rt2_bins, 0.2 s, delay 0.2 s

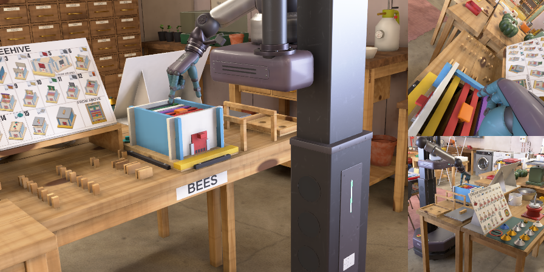R 436 19 182, 0 -1 -100, 7 100 -1, 65, tips 15 -8 124, 16 100 126, 6 44 72, -10 40 63, -21 39 57. Base. Camera -789 969 501, 74 -62 -28, -65 -76 -5

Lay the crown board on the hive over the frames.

0 128 91 121 128 128 92 84 128 128 128 128 128 128 128 128 128 128 128 129 128 128 129 128 128 128
